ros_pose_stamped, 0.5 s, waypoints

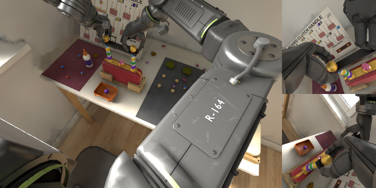R 532 -33 255, 0 0 -100, -36 93 0, 33, tips 12 16 104, 19 62 106, 5 62 106, -8 33 55, -18 34 48. L 530 91 255, 0 0 -100, -99 -16 0, 33, tips 12 -17 104, 20 -63 105, 5 -62 105, -8 -34 55, -18 -33 50. Base. Camera 149 -220 644, 47 17 -87, 41 -91 4
right_pose: {position: {x: 0.5320, y: -0.0328, z: 0.2553}, orientation: {x: -0.185, y: 0.983, z: -0.001, w: 0.001}}
right_gripper: {position: 0.0330}
right_thumb: {thumb_x: 0.0123, thumb_y: 0.0164, thumb_z: 0.1042}
right_index: {index_x: 0.0194, index_y: 0.0624, index_z: 0.1055}
right_middle: {middle_x: 0.0049, middle_y: 0.0616, middle_z: 0.1056}
right_ring: {ring_x: -0.0082, ring_y: 0.0334, ring_z: 0.0547}
right_little: {little_x: -0.0184, little_y: 0.0337, little_z: 0.0483}
left_pose: {position: {x: 0.5300, y: 0.0906, z: 0.2545}, orientation: {x: 0.761, y: -0.648, z: 0.000, w: 0.002}}
left_gripper: {position: 0.0328}
left_thumb: {thumb_x: 0.0124, thumb_y: -0.0171, thumb_z: 0.1040}
left_index: {index_x: 0.0201, index_y: -0.0629, index_z: 0.1051}
left_middle: {middle_x: 0.0054, middle_y: -0.0621, middle_z: 0.1047}
left_ring: {ring_x: -0.0079, ring_y: -0.0342, ring_z: 0.0547}
left_little: {little_x: -0.0179, little_y: -0.0330, little_z: 0.0501}
base: {forward: 0.0000, left: 0.0000, turn_left: 0.000}

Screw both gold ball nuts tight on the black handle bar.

right_pose: {position: {x: 0.5310, y: -0.0313, z: 0.2551}, orientation: {x: -0.204, y: 0.979, z: -0.001, w: 0.000}}
right_gripper: {position: 0.0339}
right_thumb: {thumb_x: 0.0124, thumb_y: 0.0164, thumb_z: 0.1042}
right_middle: {middle_x: 0.0049, middle_y: 0.0615, middle_z: 0.1056}
right_ring: {ring_x: -0.0082, ring_y: 0.0334, ring_z: 0.0553}
right_little: {little_x: -0.0174, little_y: 0.0327, little_z: 0.0501}
left_pose: {position: {x: 0.5287, y: 0.0901, z: 0.2547}, orientation: {x: 0.775, y: -0.633, z: -0.003, w: -0.001}}
left_gripper: {position: 0.0329}
left_thumb: {thumb_x: 0.0123, thumb_y: -0.0178, thumb_z: 0.1040}
left_index: {index_x: 0.0201, index_y: -0.0625, index_z: 0.1051}
left_middle: {middle_x: 0.0047, middle_y: -0.0627, middle_z: 0.1045}
left_ring: {ring_x: -0.0079, ring_y: -0.0342, ring_z: 0.0553}
left_little: {little_x: -0.0177, little_y: -0.0331, little_z: 0.0503}
base: {forward: -0.0004, left: -0.0002, turn_left: 0.000}
